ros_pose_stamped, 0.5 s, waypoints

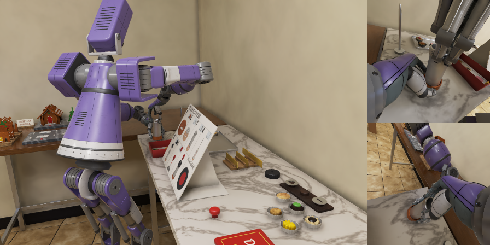R 426 7 114, 0 0 -100, 15 99 0, 41, tips 16 18 124, 24 71 125, 7 77 126, -10 42 58. L 434 11 17, -64 -42 -65, -56 83 1, 30, tips 15 -18 124, 15 -81 126, 6 -45 63, -10 -43 56. Base. Camera -997 -922 559, 85 45 -26, 45 -89 -4
right_pose: {position: {x: 0.4264, y: 0.0070, z: 0.1144}, orientation: {x: 0.077, y: 0.997, z: 0.000, w: 0.001}}
right_gripper: {position: 0.0407}
right_thumb: {thumb_x: 0.0160, thumb_y: 0.0181, thumb_z: 0.1245}
right_index: {index_x: 0.0238, index_y: 0.0711, index_z: 0.1249}
right_middle: {middle_x: 0.0068, middle_y: 0.0766, middle_z: 0.1258}
right_ring: {ring_x: -0.0098, ring_y: 0.0419, ring_z: 0.0584}
left_pose: {position: {x: 0.4338, y: 0.0110, z: 0.0168}, orientation: {x: 0.269, y: -0.867, z: 0.119, w: 0.403}}
left_gripper: {position: 0.0301}
left_thumb: {thumb_x: 0.0146, thumb_y: -0.0176, thumb_z: 0.1241}
left_index: {index_x: 0.0151, index_y: -0.0806, index_z: 0.1256}
left_middle: {middle_x: 0.0062, middle_y: -0.0448, middle_z: 0.0625}
left_ring: {ring_x: -0.0101, ring_y: -0.0429, ring_z: 0.0555}
base: {forward: 0.0000, left: 0.0000, turn_left: 0.000}

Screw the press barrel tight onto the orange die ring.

right_pose: {position: {x: 0.4267, y: 0.0069, z: 0.1149}, orientation: {x: 0.076, y: 0.997, z: 0.000, w: 0.002}}
right_gripper: {position: 0.0453}
right_thumb: {thumb_x: 0.0165, thumb_y: 0.0154, thumb_z: 0.1242}
right_index: {index_x: 0.0240, index_y: 0.0735, index_z: 0.1251}
right_middle: {middle_x: 0.0067, middle_y: 0.0797, middle_z: 0.1259}
right_ring: {ring_x: -0.0098, ring_y: 0.0426, ring_z: 0.0583}
left_pose: {position: {x: 0.4335, y: 0.0113, z: 0.0162}, orientation: {x: 0.267, y: -0.867, z: 0.121, w: 0.403}}
left_gripper: {position: 0.0153}
left_thumb: {thumb_x: 0.0140, thumb_y: -0.0439, thumb_z: 0.1171}
left_index: {index_x: 0.0183, index_y: -0.0486, index_z: 0.1176}
left_middle: {middle_x: 0.0061, middle_y: -0.0448, middle_z: 0.0625}
left_ring: {ring_x: -0.0101, ring_y: -0.0430, ring_z: 0.0555}
base: {forward: -0.0001, left: -0.0001, turn_left: 0.000}
